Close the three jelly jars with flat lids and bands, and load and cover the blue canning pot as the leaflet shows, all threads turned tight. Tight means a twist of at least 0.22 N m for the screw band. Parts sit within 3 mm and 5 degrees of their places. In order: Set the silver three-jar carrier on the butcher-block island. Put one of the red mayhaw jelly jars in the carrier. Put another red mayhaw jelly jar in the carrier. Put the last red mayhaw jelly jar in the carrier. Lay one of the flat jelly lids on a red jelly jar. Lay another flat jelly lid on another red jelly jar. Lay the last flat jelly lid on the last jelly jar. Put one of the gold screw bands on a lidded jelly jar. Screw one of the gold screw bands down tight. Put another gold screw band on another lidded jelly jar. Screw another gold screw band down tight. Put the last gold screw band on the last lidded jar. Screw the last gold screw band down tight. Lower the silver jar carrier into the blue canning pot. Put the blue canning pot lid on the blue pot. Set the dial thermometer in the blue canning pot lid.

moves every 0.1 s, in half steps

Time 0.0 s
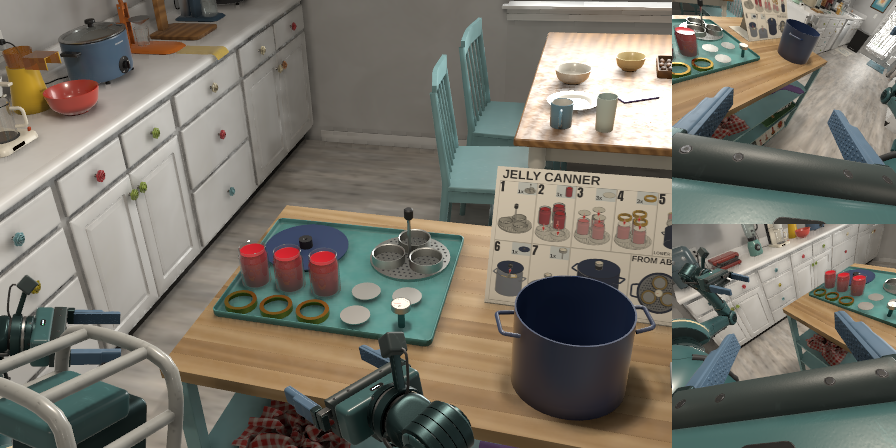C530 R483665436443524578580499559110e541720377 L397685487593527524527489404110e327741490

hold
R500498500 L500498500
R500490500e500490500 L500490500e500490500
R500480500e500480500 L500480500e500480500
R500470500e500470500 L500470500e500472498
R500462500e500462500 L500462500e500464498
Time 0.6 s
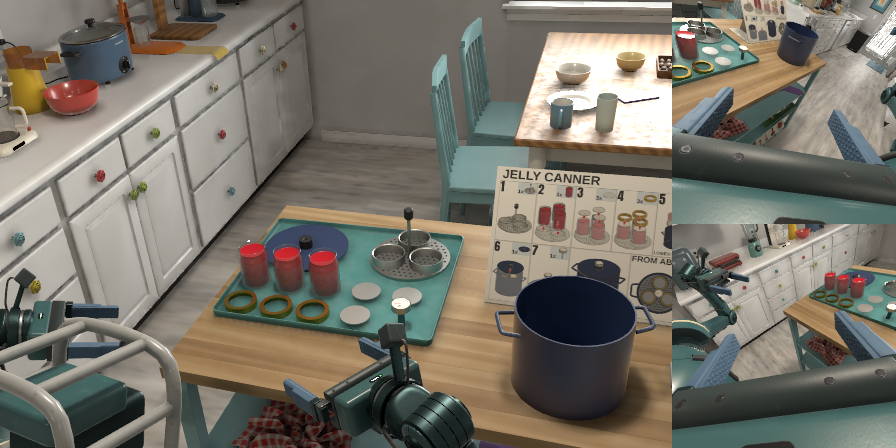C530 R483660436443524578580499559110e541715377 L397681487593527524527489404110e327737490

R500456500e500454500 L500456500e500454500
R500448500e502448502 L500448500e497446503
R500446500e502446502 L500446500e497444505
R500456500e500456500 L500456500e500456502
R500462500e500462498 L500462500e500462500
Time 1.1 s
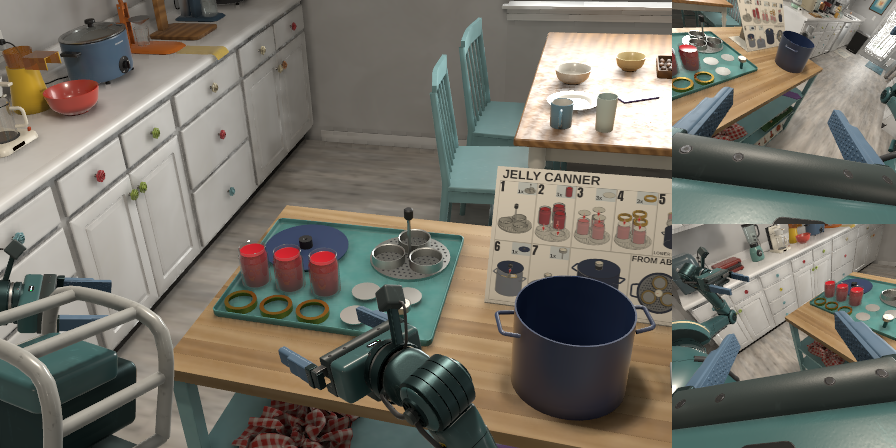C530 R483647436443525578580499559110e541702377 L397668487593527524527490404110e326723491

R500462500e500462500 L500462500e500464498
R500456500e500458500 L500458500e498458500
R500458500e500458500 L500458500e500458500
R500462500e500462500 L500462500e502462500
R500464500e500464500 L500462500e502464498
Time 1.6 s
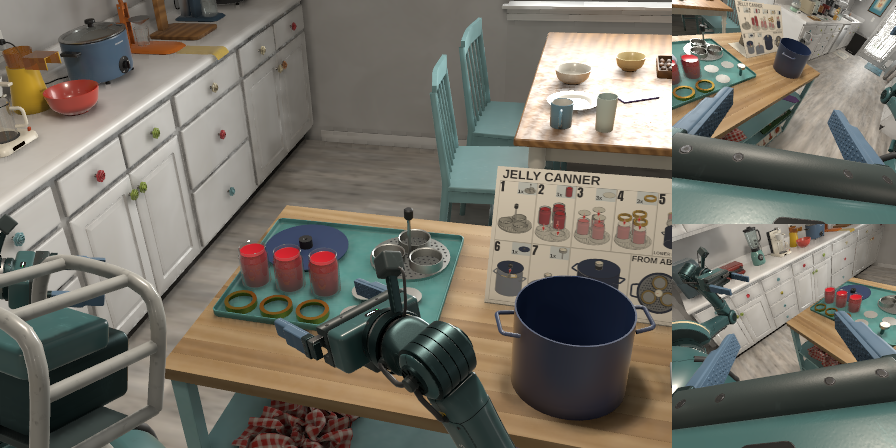C530 R483636436443524578580499559110e541691377 L397657487593527524527490404110e326712491

R500456500e500456500 L500456500e500456500
R500454500e500454500 L500454500e498454500
R500456500e500456500 L500456500e498456500
R500456500e500456500 L500458500e500458500
R500460500e500460500 L500462500e502462500
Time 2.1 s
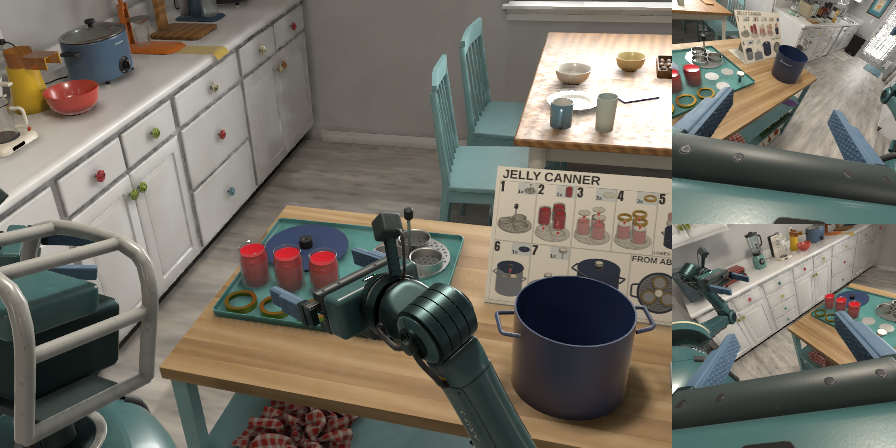C530 R483624436443524578580499559110e541680377 L397645487593527524527490404110e326700491

R500462500e500462500 L500462500e502462500
R500464500e500464500 L500462500e500462500
R500464500e500464500 L500462500e500464498
R500458500e500458500 L500458500e500460500
R500458500e500458500 L500460500e500460500
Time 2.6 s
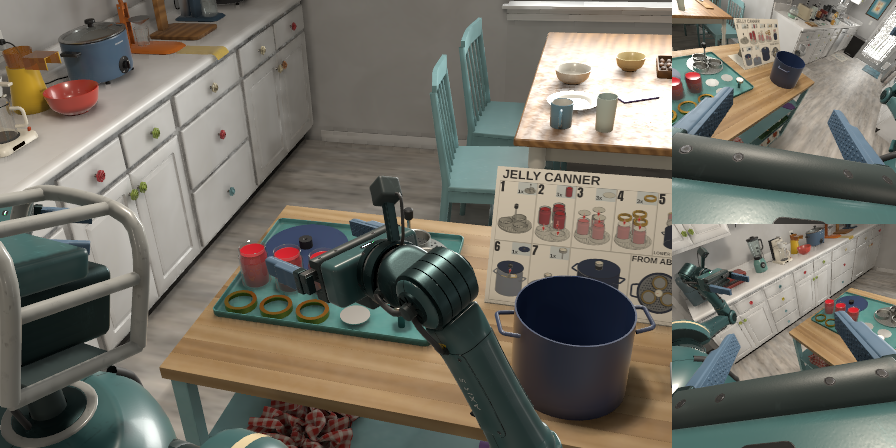C530 R483614436443524578580499559110e541669377 L397634487593527524527489404110e327690491

R500462500e500462500 L500462500e500462500
R500466500e500466498 L500466500e500466498
R500472500e498472498 L500472500e503474497
R500480500e498480498 L500482500e505484497
L500490500e502492498
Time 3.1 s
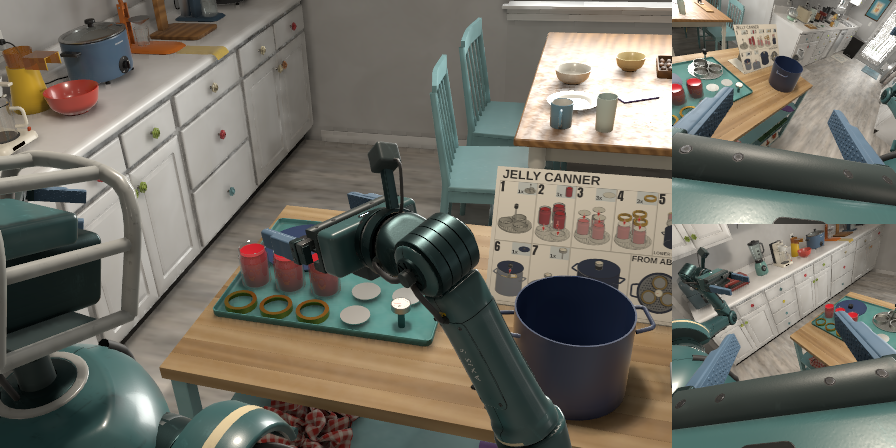C530 R483605436443524578580499559110e541661377 L397626487593527524527490404110e327682490

hold
L500498500
hold
hold
B502500498
B509498492
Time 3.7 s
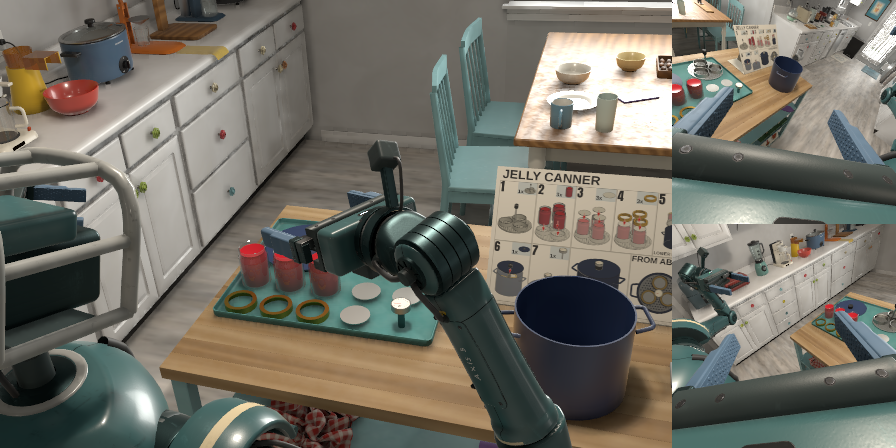C530 R483605436443524578581499559110e541660377 L397625487593527524527490404110e327682491

B521495481
B533492470
B543490460
B552488453
B558486447
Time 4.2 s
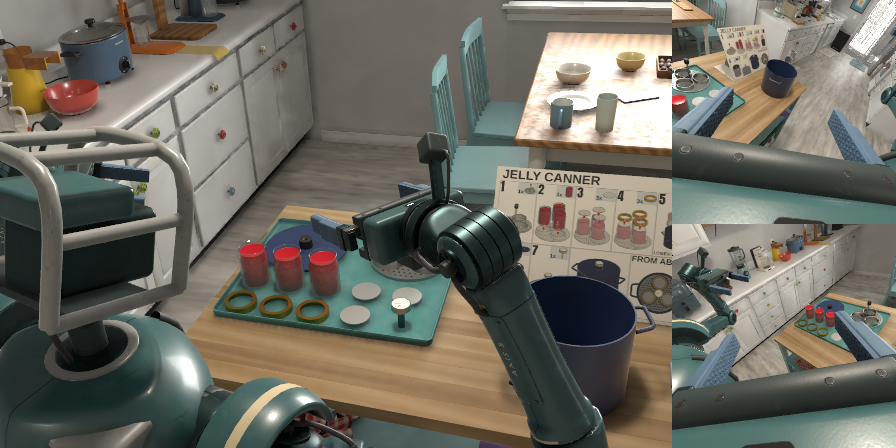C530 R500605441453524585587499549110e551660375 L421625502596527512515490402110e352682514

B562485443
B562484442
B561484443
B557485447
B550488453
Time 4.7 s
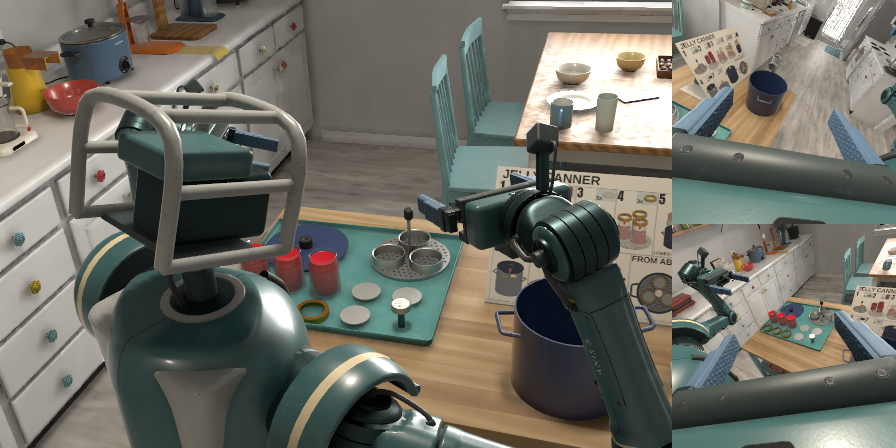C530 R533605445472524593596499529110e568660370 L468626522596527492494489401110e403682548

B542490461
B532493470
B521495481
B509498491
hold
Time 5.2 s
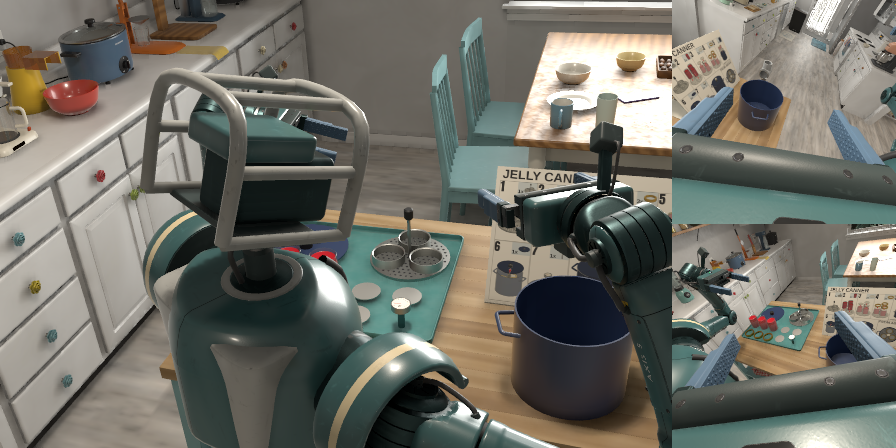C530 R548606445481524595598500520110e575660366 L492626527595527482484489402110e429681559

hold
hold
hold
hold
hold
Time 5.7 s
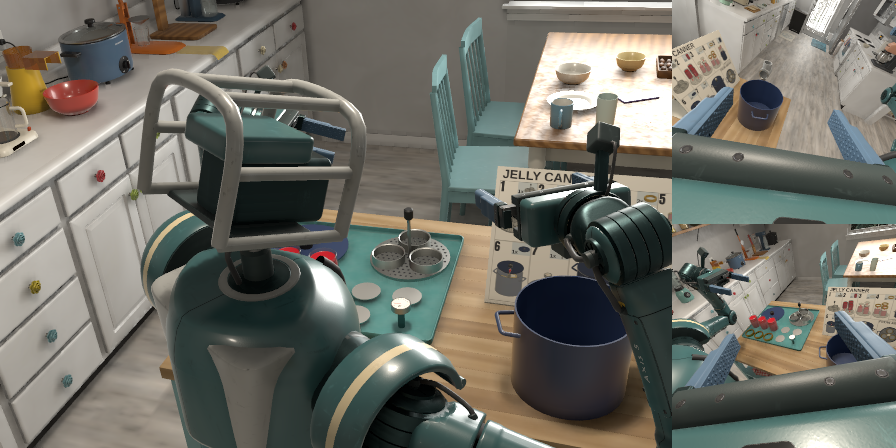C530 R547605444481524595598499520110e575660366 L490625527595527482485490402110e429681559

hold
hold
L504500501
L509498504498500502500
L517496508493500503500
L524496511491500504500
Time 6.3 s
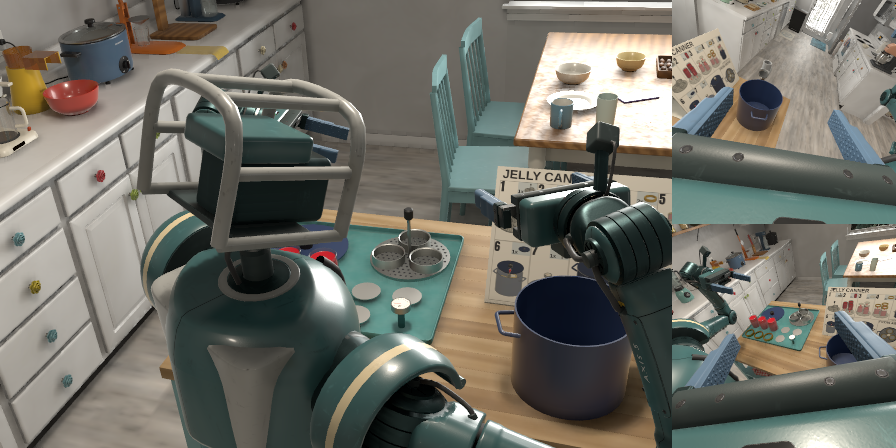C530 R547605444481524595598499520110e575660366 L493625527594528482485487402110e429681559

L533496516491502504500e501490504
L540496521490500506500e501488506
L549500527488498508500e501486506
L557506531486496507500e501484504
L564512536486494509500e503484505
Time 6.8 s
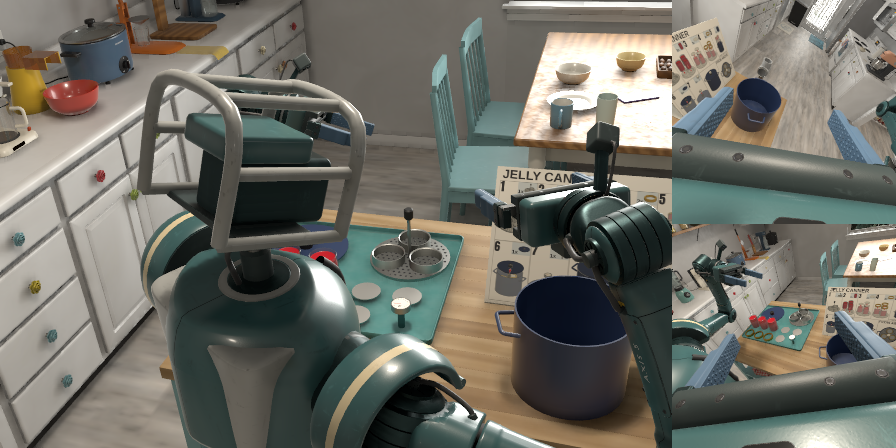C530 R547605444481524595598499520110e575660366 L503625533593531479486477404110e430677561

L569520542485492511500e501482506
L575530549485488513500e499480506
L577542558486486515500e499480506
L578554566488482516500e499480506
L574568572490480516500e497482505
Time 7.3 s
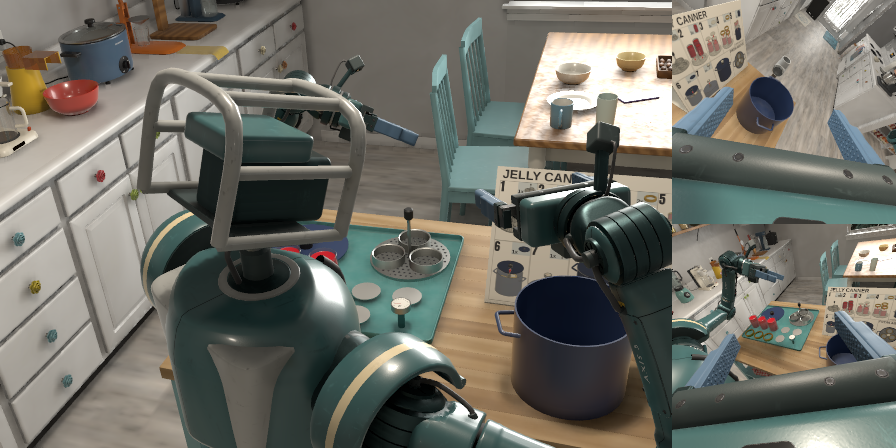C530 R547605444481524595598499520110e575660366 L525635548590541484501463407110e430672563

L566580580494478517500e495480505
L556590588496474520500e495480505
L547600594500472520500e493480505
L533606599502472519500e495482503
L518610604506472520500e493482503
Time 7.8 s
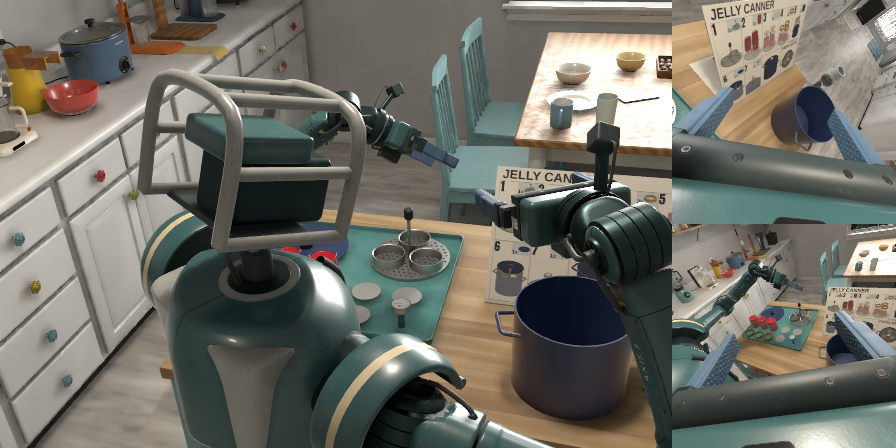C530 R547605444481524595598499520110e575660366 L539660572582557503529463412110e429667564

L502608605508474520500e493484503
L487606606510474521500e493484503
L476600601512476521500e491484502
L464592597514478519500e491484502
L458582591515480518500e491484502
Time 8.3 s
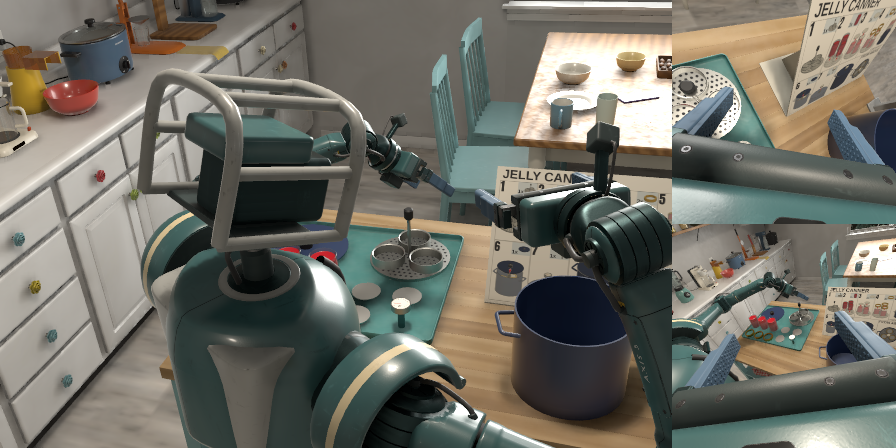C530 R547605444481524595598499520110e575660366 L535688599567570526554479418110e427662564

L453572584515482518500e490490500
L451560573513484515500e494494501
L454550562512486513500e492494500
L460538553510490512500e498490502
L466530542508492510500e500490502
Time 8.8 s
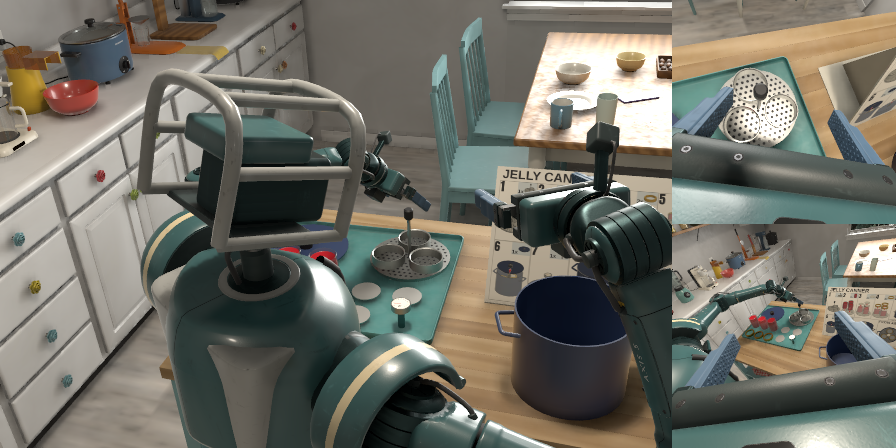C530 R547605444481524595598499520110e575660366 L523704618553574542566496425110e426660565

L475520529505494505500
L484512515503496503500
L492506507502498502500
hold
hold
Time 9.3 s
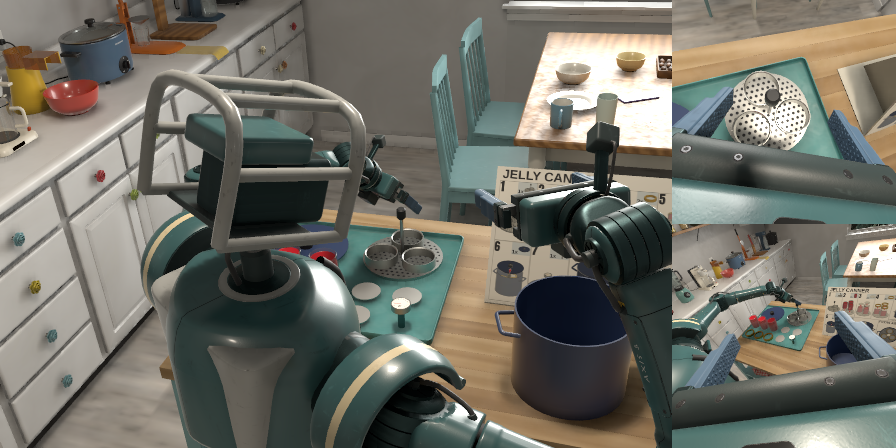C530 R547605444481524595598499520110e575660366 L519707622549574546568500427110e425660565

hold
hold
L476504505500500500460
L453512510500500500460
L450518516500500500460
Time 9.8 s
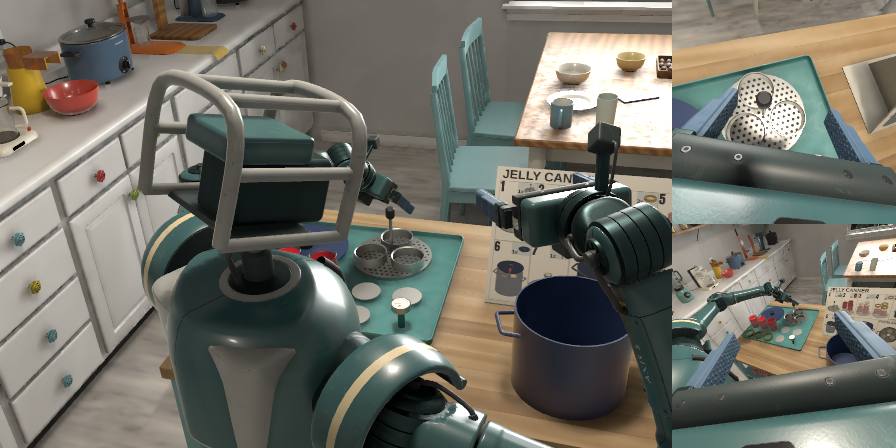C530 R547605444481524595598499520110e575660366 L514708623549574546568500427096e421660564

L466524517500500500460
L491528521500500500460
L514532519500500500464
L522534519
L522532519
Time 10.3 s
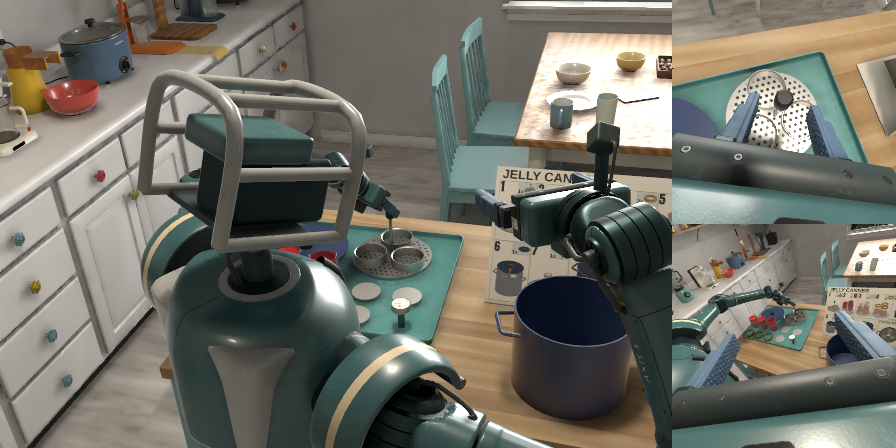C530 R547605444481524595598499520110e575660366 L513716629549574546568500427051e423662564

L517526516
L512516511
hold
L502502502
hold
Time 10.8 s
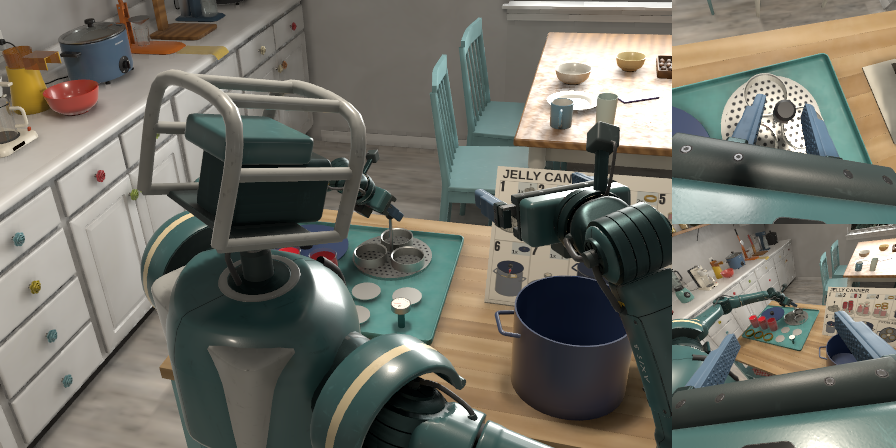C530 R547605444481524595598499520110e575660366 L515720631549574546568500427042e428664564

L500500500500500500467
hold
hold
hold
hold
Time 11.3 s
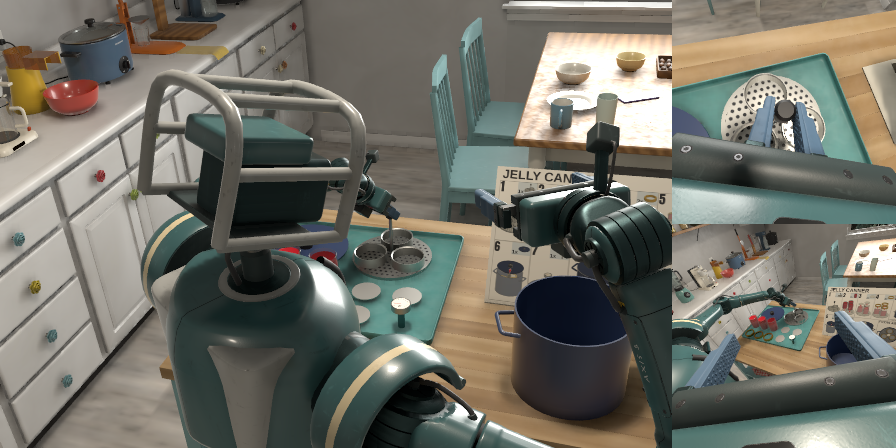C530 R547605444481524595598499520110e575660366 L515720631549574546569500427021e428664564

hold
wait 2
L500476498
L501454494
L504440472
L507444442
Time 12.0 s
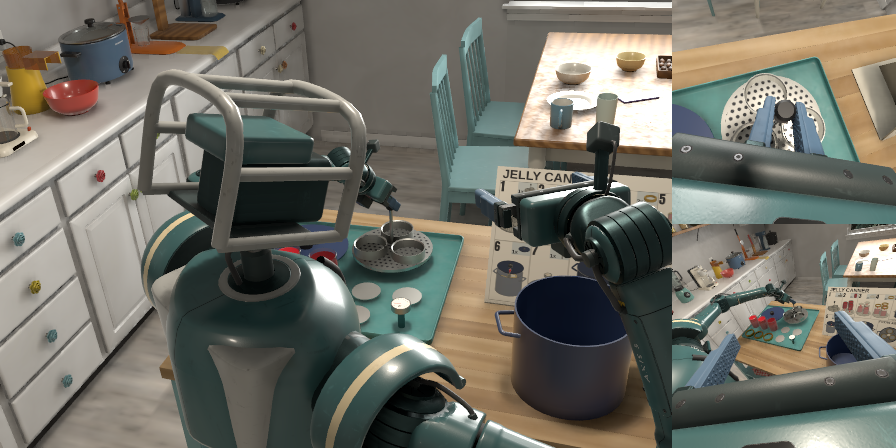C530 R547605445481524595598499520110e575660366 L516711627548575546568500427021e426662564

L509450420
L513460405
L514468397e474486496
L513474394e482484498
L513478394
